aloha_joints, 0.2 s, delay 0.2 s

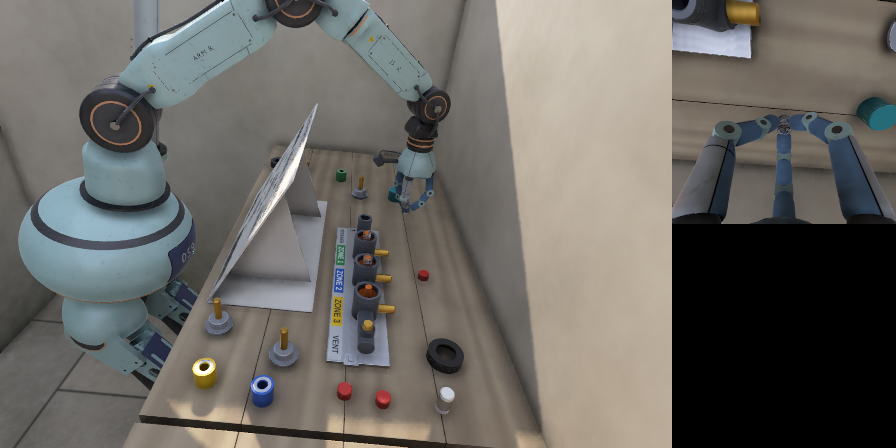R joints -14 40 79 -3 51 -50, 553 142 59, 1 0 -100, 42 91 0, 13, tips 0 -15 146, 13 8 145, -12 7 145. Torso joints 234. Base. Camera 370 -713 521, 1 85 -53, 100 4 8
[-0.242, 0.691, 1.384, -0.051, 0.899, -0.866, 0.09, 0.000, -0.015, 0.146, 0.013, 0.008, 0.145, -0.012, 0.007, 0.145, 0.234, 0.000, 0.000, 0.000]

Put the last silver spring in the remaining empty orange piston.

[-0.096, 0.547, 1.576, -0.023, 0.851, -1.026, 0.00, 0.000, -0.006, 0.141, 0.001, 0.001, 0.139, -0.001, 0.000, 0.139, 0.234, 0.000, 0.000, 0.000]
